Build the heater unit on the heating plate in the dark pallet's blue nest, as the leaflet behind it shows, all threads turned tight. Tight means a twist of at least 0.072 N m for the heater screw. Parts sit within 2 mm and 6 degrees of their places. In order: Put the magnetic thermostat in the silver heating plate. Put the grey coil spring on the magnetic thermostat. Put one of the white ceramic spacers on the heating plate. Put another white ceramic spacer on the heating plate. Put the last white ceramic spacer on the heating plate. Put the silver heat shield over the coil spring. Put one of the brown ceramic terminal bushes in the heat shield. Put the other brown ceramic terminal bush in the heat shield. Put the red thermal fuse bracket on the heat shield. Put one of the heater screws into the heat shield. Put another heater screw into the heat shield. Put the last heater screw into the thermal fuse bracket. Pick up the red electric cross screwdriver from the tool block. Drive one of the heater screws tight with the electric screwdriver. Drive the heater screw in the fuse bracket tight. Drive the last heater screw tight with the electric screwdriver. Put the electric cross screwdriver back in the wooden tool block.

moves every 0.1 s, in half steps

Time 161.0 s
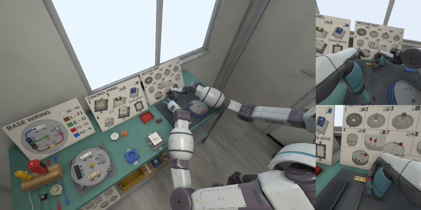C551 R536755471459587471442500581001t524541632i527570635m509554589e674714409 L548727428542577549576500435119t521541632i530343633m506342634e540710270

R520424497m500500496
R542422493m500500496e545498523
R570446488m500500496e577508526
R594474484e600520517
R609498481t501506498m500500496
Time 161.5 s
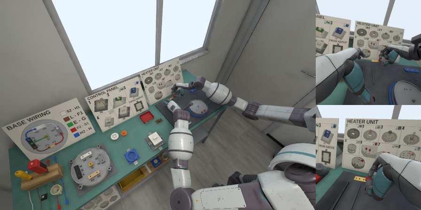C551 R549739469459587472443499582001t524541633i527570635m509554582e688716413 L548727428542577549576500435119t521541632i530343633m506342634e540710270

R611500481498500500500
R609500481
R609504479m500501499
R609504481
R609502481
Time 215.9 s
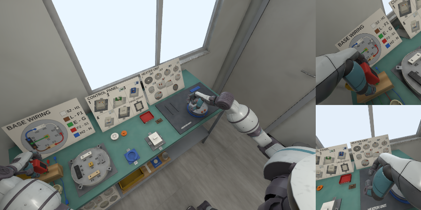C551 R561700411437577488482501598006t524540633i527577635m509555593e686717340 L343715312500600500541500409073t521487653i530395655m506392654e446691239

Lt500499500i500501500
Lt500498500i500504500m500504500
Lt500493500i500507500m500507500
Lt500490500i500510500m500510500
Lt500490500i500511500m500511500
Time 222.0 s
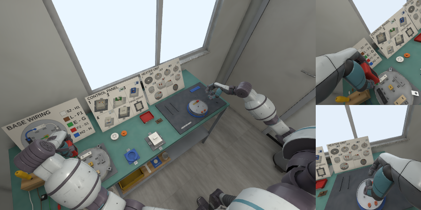C551 R606707444437577490485501599006t524540633i527577635m509555593e724715358 L397682326500600500539500408036t522471653i530415655m506415654e478695254

R584538570500506500500 L601498557500504498500
R584540568500506500500 L601498557500506498500e535538533
R584540568502508500500 L601498557500506498500e531534529
R584540570502508500500 L603498559500506498500e520524505
R584540570500506500500 L603496557e505510480
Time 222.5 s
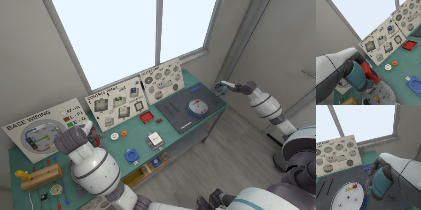C551 R627717462437577493490501600006t524540633i527577635m509555593e732712353 L423683341500600500535500406036t522471653i530415655m506415654e486705258

R584536568502506500500 L601496557500504498500e500504482
R580540564502508500500 L601498557500506498500e500502486
R567534554 L601500557500506498500e500504496
R547522541500504498500 L601496557500506498500e504504508
R525512521 L603500559e500498506
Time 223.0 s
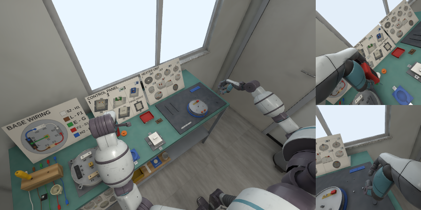C551 R643725476436577495494501600006t524540633i527577635m509555593e735709354 L449682356500600499531500405036t522471653i530415655m506415654e486706256

L603498557502506498500e502498514
R502498500 L601496555502506498500
L601500555500506498500
L601494559500504498500e511500540
L601496559500504498500e503490532
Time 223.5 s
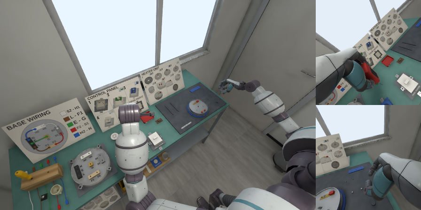C551 R644725476437577496494501600006t524540633i527577635m509555593e736709354 L475682370500600500527500404036t522471653i530415655m506415654e488706264

L601500557500506498500e509496538
L601498555
L601498555502506498500
L601496557
L603498557500506500500
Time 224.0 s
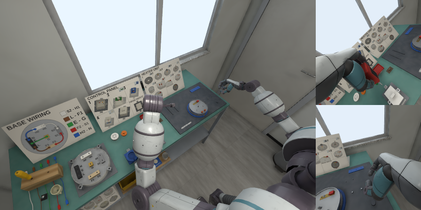C551 R644725476437577496494501600006t524540633i527577635m509555593e735709354 L501682385501600500523500403036t522471653i530415655m506415654e493707277

L601498557500506500500
L601496557
L601498555502504498500
L601498555502506500500
L601498555500506500500
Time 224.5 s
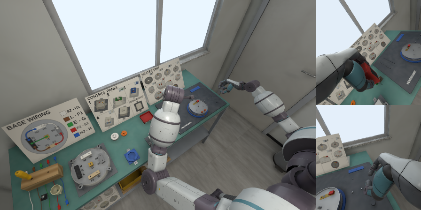C551 R644725476437577496494501600006t524540633i527577635m509555593e735709354 L527682399500600500518500402036t522471653i530415655m506415654e504707293

L603494557500506500500e517470556
L603498557e491450546
L599496555502504500500e483440546
L599498555502506498500e485434548
L601496557502506498500e483422552
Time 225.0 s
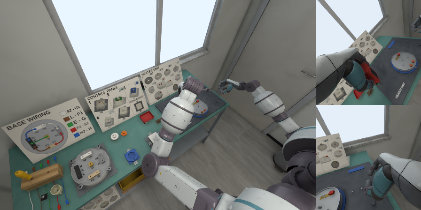C551 R644725476437577496494501600006t524540633i527577635m509555593e735709354 L553682414500600499514499401036t522471653i530415655m506415654e504695307

R500498500 L601494557502504498500e483410556
L601496557502504498500e491406558
L599498555502506496500e512422560
L599494555502506496500e542452563
L599500555502506498500e562480562
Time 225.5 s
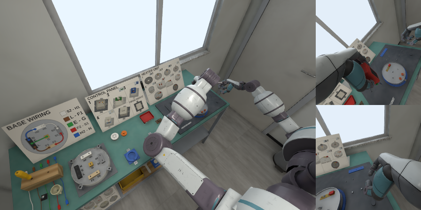C551 R644725476437577496494501600006t524540633i527577635m509555593e735709354 L578682428500600499510499400036t522471653i530415655m506415654e506674323

L591514550502504498500e565496552
L577528542502504498500
L551546527
L528558515
L508556506
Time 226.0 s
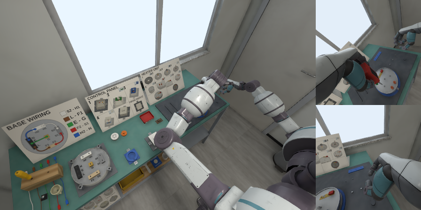C551 R644725476437577496494501600006t524540633i527577635m509555593e736709354 L593693437501600500507500400036t522471653i530415655m506415654e519677332

L500550500
L498528498
L500510498
hold
hold
hold
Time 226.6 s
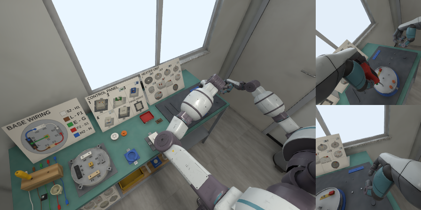C551 R644725476437577496494501600006t524540633i527577635m509555593e736709354 L593698437501600500507500400036t522471653i530415655m506415654e519681329

L498502500
L498506500
L498510500
L498510500
L498510500
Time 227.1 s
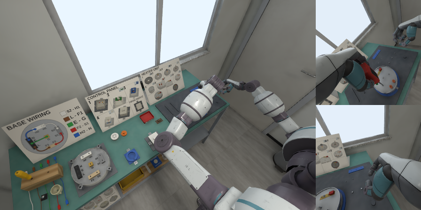C551 R644725476437577496494501600006t524540633i527577635m509555593e735709354 L593700437501600500507500400036t522471653i530415655m506415654e519682329

L498510498
L500508498
L500504500
hold
hold
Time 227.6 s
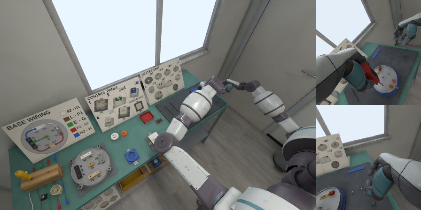C551 R644725476437577496494501600006t524540633i527577635m509555593e735709354 L592702437501600500507500400036t522471653i530415655m506415654e519683328

hold
L500502498
L500506498
L500510500
L500512500
L500514500
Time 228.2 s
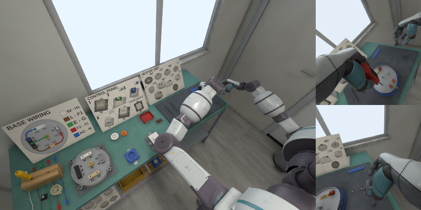C551 R644725476437577496494501600006t524540633i527577635m509555593e735709354 L593703437501600501507501400036t522471653i530415655m506415654e519684328

L500516500
hold
hold
L498516502
hold
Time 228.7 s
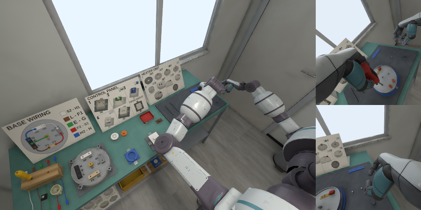C551 R644725476437577496494501600006t524540633i527577635m509555593e735709354 L593703436501600501507501400036t522471653i530415655m506415654e519684328

hold
hold
hold
L500516500
hold
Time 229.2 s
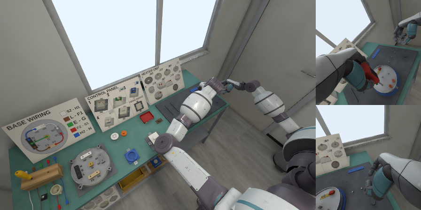C551 R644725476437577496494501600006t524540633i527577635m509555593e735709354 L593703436501600501507501400036t522471653i530415655m506415654e519684328

hold
hold
L498516502
hold
hold
